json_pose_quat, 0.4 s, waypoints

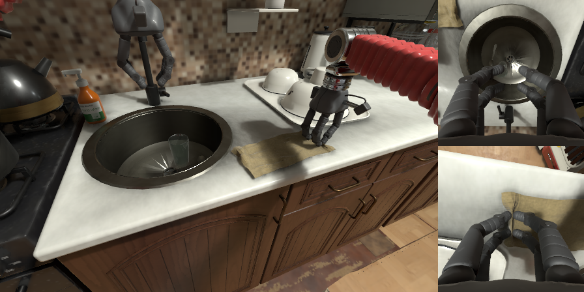R 706 -27 875, 0 0 -100, -81 59 0, 1, tips 18 -6 147, 18 11 147, -18 10 146, -18 -7 147. L 511 365 1046, 0 -1 -100, -71 70 0, 23, tips 18 20 146, 18 -19 146, -18 -19 147, -18 20 147. Camera 169 37 1183, 74 34 -59, 42 -91 0
{"right": {"position": [0.706, -0.027, 0.875], "rotation": [0.002, 0.455, -0.891, -0.001], "gripper": 0.001, "thumb": [0.018, -0.006, 0.147], "index": [0.018, 0.011, 0.147], "middle": [-0.018, 0.010, 0.146], "ring": [-0.018, -0.007, 0.147]}, "left": {"position": [0.511, 0.365, 1.046], "rotation": [0.002, 0.384, -0.923, 0.003], "gripper": 0.023, "thumb": [0.018, 0.020, 0.146], "index": [0.018, -0.019, 0.146], "middle": [-0.018, -0.019, 0.147], "ring": [-0.018, 0.020, 0.147]}}

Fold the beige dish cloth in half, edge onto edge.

{"right": {"position": [0.707, -0.028, 0.873], "rotation": [-0.003, 0.455, -0.891, 0.001], "gripper": 0.000, "thumb": [0.018, 0.001, 0.146], "index": [0.018, 0.007, 0.145], "middle": [-0.018, 0.005, 0.145], "ring": [-0.018, 0.000, 0.146]}, "left": {"rotation": [0.001, 0.384, -0.923, 0.004], "ring": [-0.018, 0.021, 0.146]}}
